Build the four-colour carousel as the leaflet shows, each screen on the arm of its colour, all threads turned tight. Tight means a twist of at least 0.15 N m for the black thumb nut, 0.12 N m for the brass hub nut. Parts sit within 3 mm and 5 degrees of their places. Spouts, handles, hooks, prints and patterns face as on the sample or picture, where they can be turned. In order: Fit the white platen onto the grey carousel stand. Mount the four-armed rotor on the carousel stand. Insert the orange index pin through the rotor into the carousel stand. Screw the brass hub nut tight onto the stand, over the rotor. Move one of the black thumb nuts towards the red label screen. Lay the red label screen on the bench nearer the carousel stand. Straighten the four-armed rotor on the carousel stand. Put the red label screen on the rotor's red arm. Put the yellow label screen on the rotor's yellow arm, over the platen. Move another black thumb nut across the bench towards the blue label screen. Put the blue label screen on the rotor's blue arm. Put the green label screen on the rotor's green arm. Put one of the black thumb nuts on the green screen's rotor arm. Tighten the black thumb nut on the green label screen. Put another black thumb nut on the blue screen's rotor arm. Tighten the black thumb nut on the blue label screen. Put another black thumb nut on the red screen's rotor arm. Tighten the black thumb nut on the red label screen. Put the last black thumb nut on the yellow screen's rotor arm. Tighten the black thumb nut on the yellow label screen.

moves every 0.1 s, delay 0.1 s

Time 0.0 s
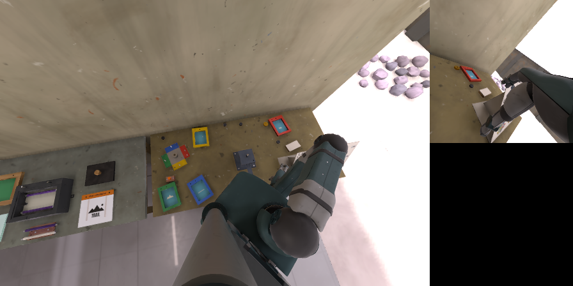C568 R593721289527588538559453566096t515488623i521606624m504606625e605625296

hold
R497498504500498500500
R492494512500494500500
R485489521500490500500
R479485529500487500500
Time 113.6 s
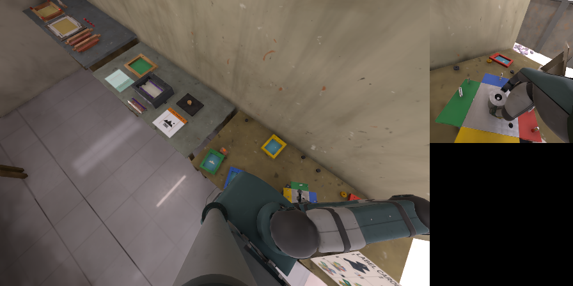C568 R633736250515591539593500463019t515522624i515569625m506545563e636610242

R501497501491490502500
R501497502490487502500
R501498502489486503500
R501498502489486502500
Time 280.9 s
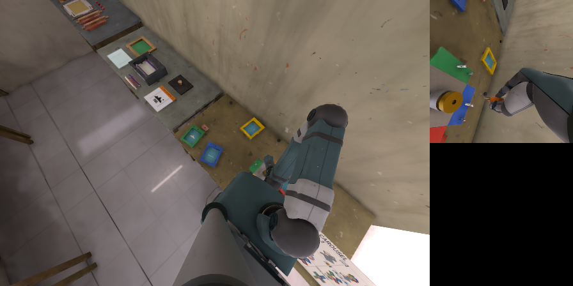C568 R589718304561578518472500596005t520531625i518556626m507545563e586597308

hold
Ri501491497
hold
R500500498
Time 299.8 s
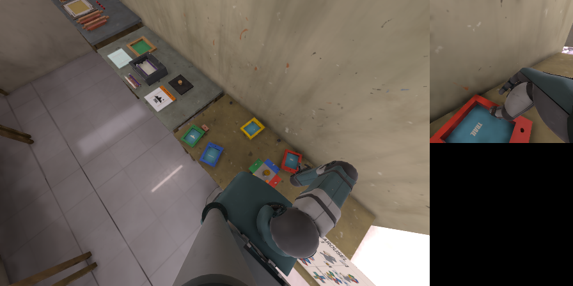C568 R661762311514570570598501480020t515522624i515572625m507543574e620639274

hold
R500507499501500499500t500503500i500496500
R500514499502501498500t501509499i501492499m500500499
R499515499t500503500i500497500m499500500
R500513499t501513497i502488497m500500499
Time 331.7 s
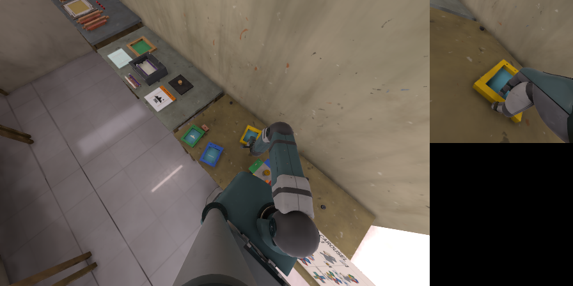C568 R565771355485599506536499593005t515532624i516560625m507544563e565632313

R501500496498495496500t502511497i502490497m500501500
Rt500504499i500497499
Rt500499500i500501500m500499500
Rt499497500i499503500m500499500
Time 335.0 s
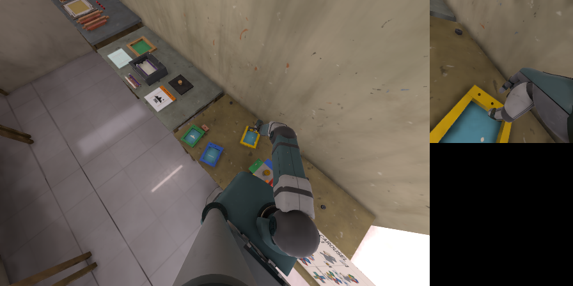C568 R581765387487599506540500592026t515518624i515575625m506544574e570637311

R500513500t501514497i501487497m500500497
R500512500t499495501i499505501m500500501
R500511499
R500508499t499491502i499508502
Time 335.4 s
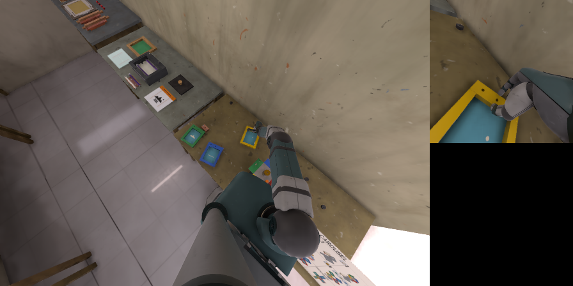C568 R580770387487599506540500592016t515525623i516569624m506543573e569644308

Rt500496501
Ri500501500
Rt500507500i500494500
hold
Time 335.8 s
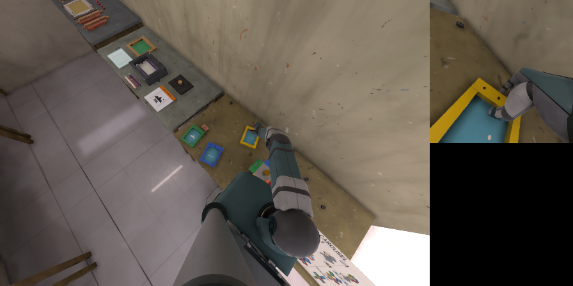C568 R580771387487599506540500592023t515520625i515574626m506543574e569647307

hold
Rt500505500i500494500
Rt500505500i500494500
Rt501504499i501495499
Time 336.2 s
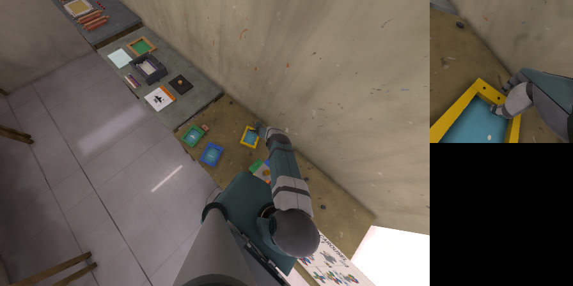C568 R580771386487599506540500592015t515526625i515569626m506543574e569647307

Rt501514496i502485496m500500498
Rt503524492i504476491m500500497
Rt503527490i504473490m500500497
R501500500500502501500t503528490i504472489m500500497
R501500500501504503500m500500497
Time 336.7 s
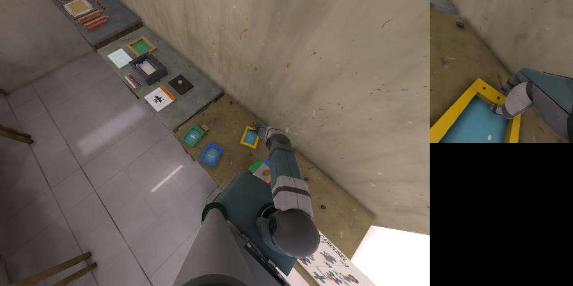C568 R580771386487599506540500592012t515528624i516566626m506544571e569647307

R501500499502505504500m500500497
R501500499502506504500m500500497
R500500500502505503500
R500500500501503502500m500500497
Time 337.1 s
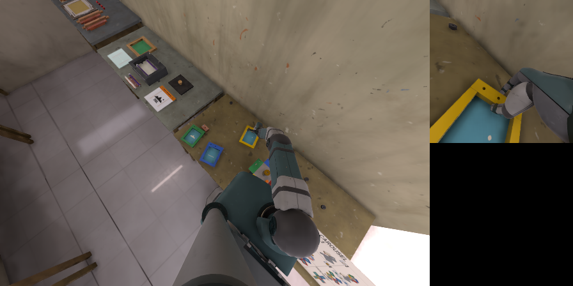C568 R581771387482598510548500588012t515528624i515566625m506544567e569647307

hold
Rm500500497
hold
hold
R500489499m500501499
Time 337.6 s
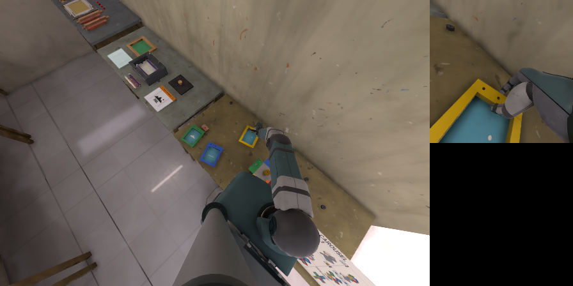C568 R581771387481598511549500587012t515528624i515566625m507544564e569647307

R500477497
R499465491
R498458483
R498453477500501500500
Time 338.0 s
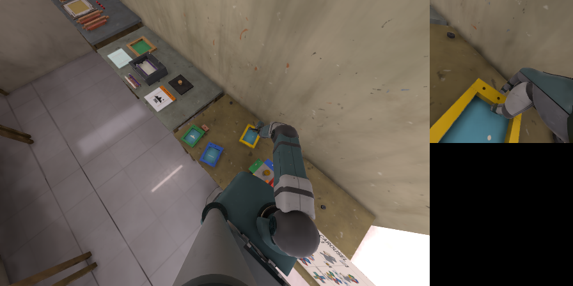C568 R580761384481598511549499587013t515528624i515566625m507545563e570635311

R497452474
R497452472499501501500
R497452471
R496455468499501500500
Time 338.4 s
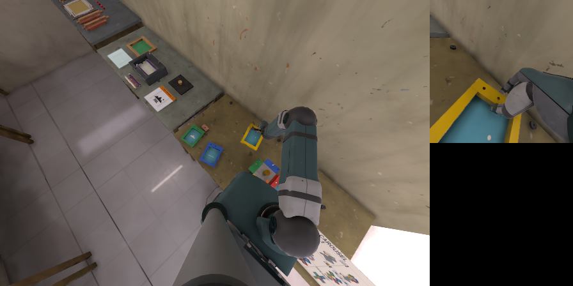C568 R580740372481597512550499586013t515528624i515566625m507545563e572609314

R496458465
R495463460499501500500
R495467456498502501500
R494475452
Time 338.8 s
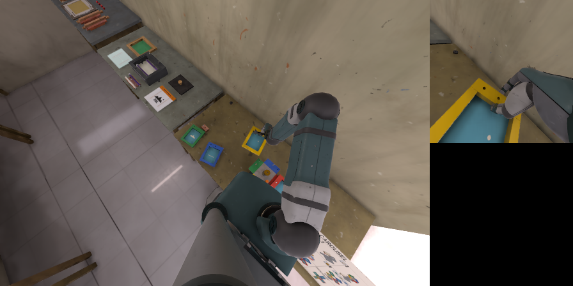C568 R578723356481598512551499586013t515528624i515566625m507545563e572588311

R494484449499502500500
R494492446499503500500
R494498446499503501500
R494501446499503500500
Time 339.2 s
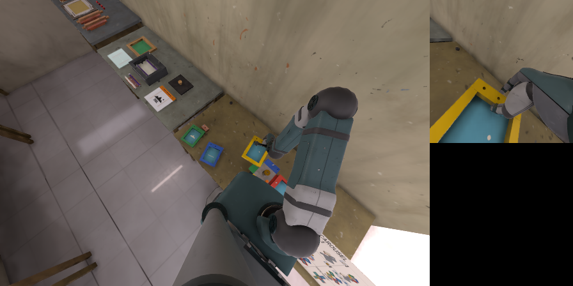C568 R576717334481598512555500584013t515528624i515566625m507545563e574578307

R494502445499503500500
R495506445499504500500
R495511446499505500500
R495515448499505500500
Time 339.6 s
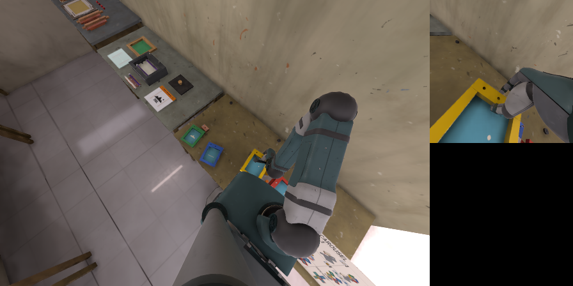C568 R574718311482598512559501581013t515528624i515566625m507545563e579583307

R494518448500506500500
R495520449500507500500
R495519451499508500500
R496516458499507501500
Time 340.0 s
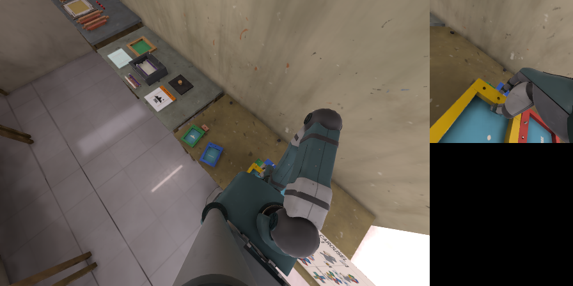C568 R571726289483598514566501575013t515528624i515566625m507545563e587604309

R497514467499507500500
R498514480
R499513491500502500500
R500508498
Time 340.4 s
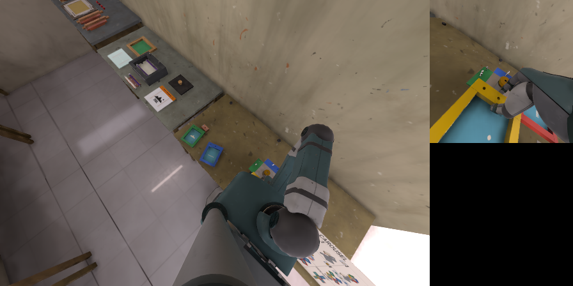C568 R570732277484598515572501570013t515528624i515566625m507545563e593622305

hold
hold
hold
R500501500499500500500
R500503500
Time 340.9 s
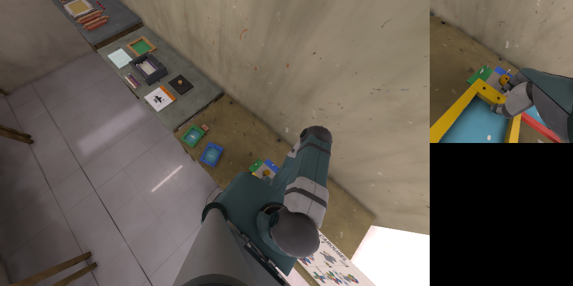C568 R570734277484598515572501569013t515528624i515566625m507545563e594624304

R500505500498500501500
R500506499
R501505499
R500505499499500500500
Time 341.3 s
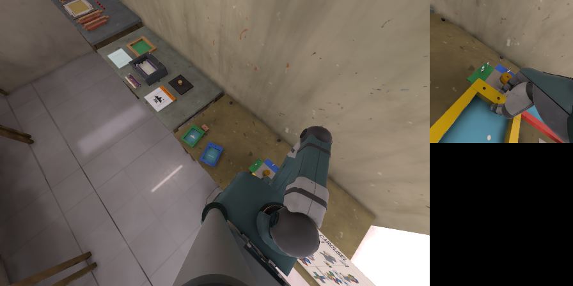C568 R570736276483598513572503569013t515528624i515566625m507545563e594625304

R500505500
R500505500
R500505500
R500506500
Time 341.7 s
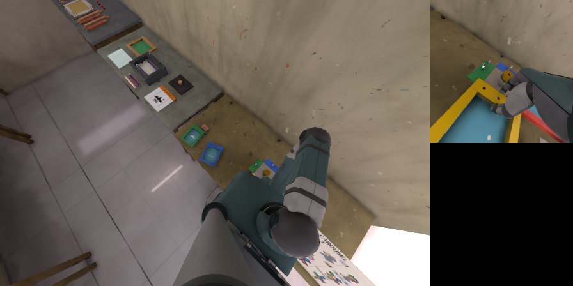C568 R570738276483598512572504569013t515528624i515566625m507545563e594626304

R500506500
R500505500
R500505500
R500506500
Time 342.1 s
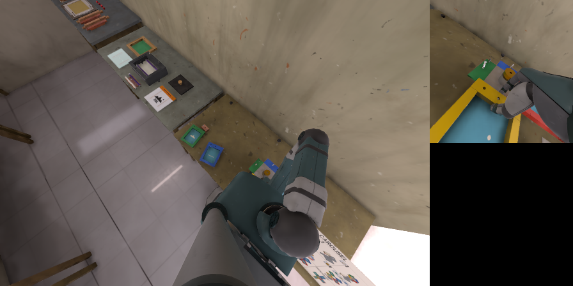C568 R570741276483598512572504569013t515528624i515566625m507545563e594628303

R500506500t502528490
R500505500
R500505500
R500505500
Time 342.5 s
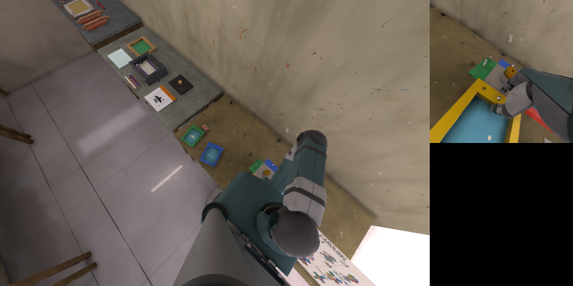C568 R570743276483598512572503569013t514528624i515566625m507545563e594631303

R500503500
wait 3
R500501500500499500500t501515496i502486496
Rt499500500i500499500
Rt500498500i500502500
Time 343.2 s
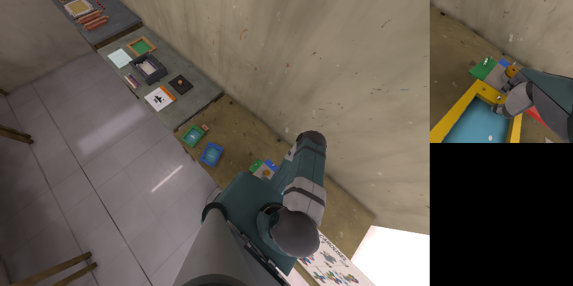C568 R570744276484598512572503570013t514528624i515566625m507545563e593632303

Rt500496500i500504500
Rt500491500i500508500m500499503
Rt501491500i500509500m500500506
Rt501494500i500509500m500500506
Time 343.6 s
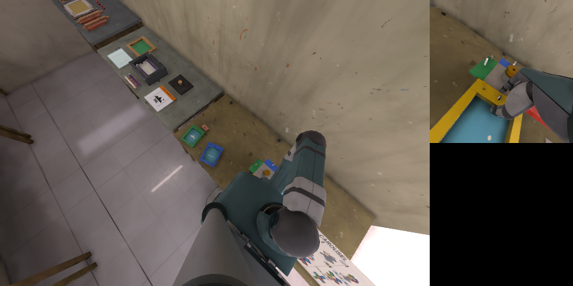C568 R570745276484598512572503570020t514523625i515570625m506544564e593632303

Rt501499500i500507500m500500506
Rm500499505
Rm500499504
Rt500501500i500501500m500500503
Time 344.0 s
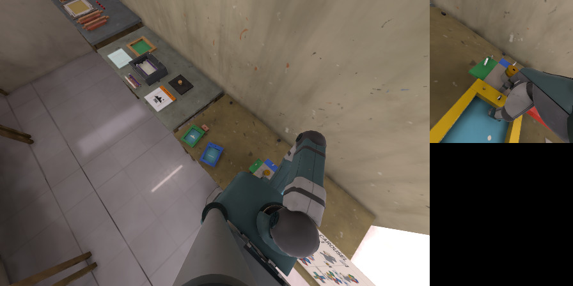C568 R570745276484598512572503570028t515518625i515578625m506544571e593632303

hold
Ri500499500
hold
Ri500498500
R500495500
R500484500i500498500
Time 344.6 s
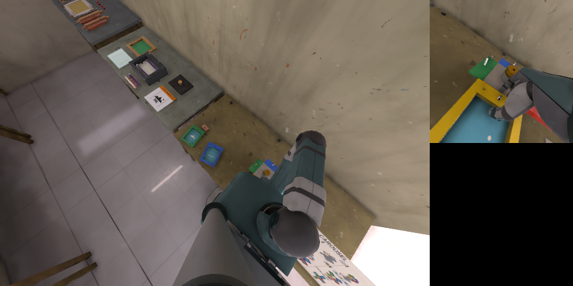C568 R570745276484598512572503570028t515519625i515578625m506544574e593632303

R501472503501499499500t500498500
R504465508502497497500
R508466515504494493500
R511475523505491489500
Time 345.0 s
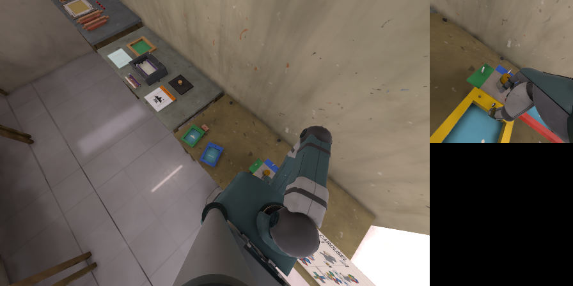C568 R571734278485598513570501571028t515518625i515577625m506544574e594623305

R514483528506489487500
R516488531507489486500
R516492532507489485500
R517496533506490485500
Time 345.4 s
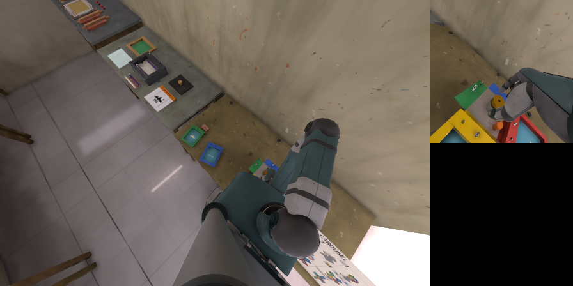C568 R578725291503598522555480581028t515517625i515577625m506544574e592613306

R519498534505491484500
R520499535504491484500
R522500536503491483500
R523501538502491483500
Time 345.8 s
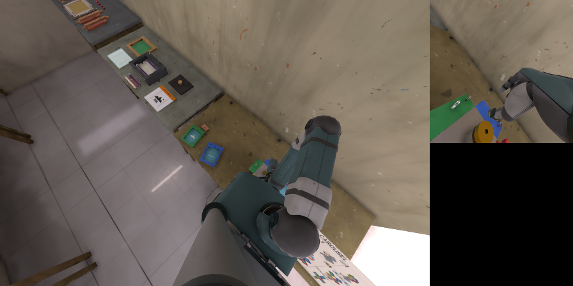C568 R586724304519594529539466585028t515517625i515577625m506544574e591610307

R525501540500492483500
R527501541497492483500
R529501542495492484500
R530500543493492485500
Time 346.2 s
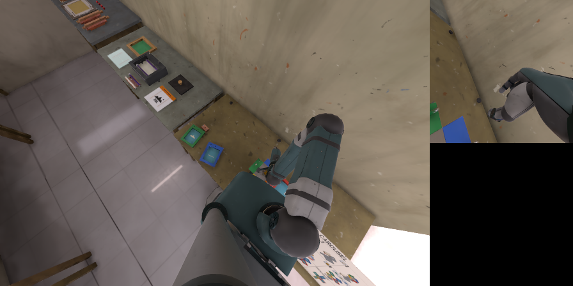C568 R598724322539586532518458589028t515517625i515577625m506544574e591607307

R531500543490492486500
R532500542488492487500
R532506540487492489500
R531516538486493490500
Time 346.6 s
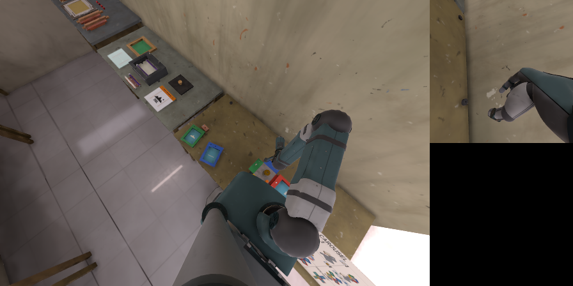C568 R612725340553580526499470595028t515517625i515577625m506544574e592601306

R529526535486493492500
R526535531487493493500
R521542526489494495500
R516548520492495496500
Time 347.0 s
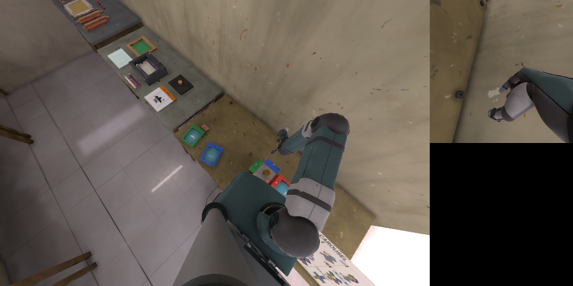C568 R625735355562577517485490598028t515517625i515577625m506544574e593607306

R510549513495497498500
R504546506497498499500
R500538502
R498527499
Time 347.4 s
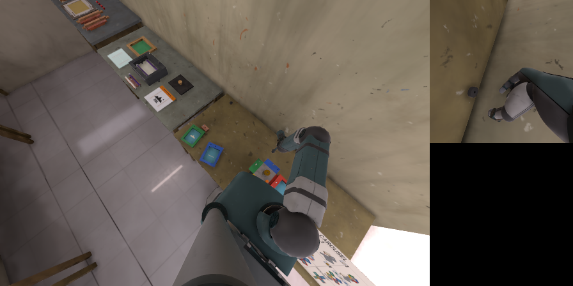C568 R631757361564576513480501598028t515517625i515577625m506544574e592632303

R497516499
hold
hold
hold
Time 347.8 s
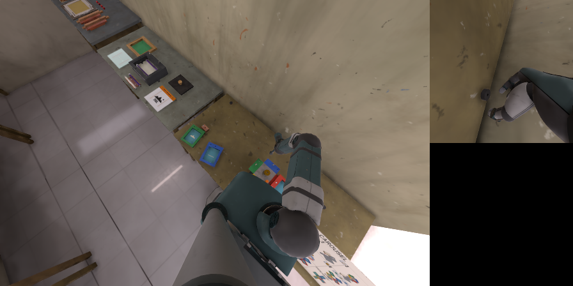C568 R630763361564576513480500598028t515517625i515577625m506544574e592636302

R500500500
R500503502t500503500i500498500
R499509505t501508499i501493499m500500498
R499513506t500504500i500497500m499500500
R499514504t501509499i501492499m500500498
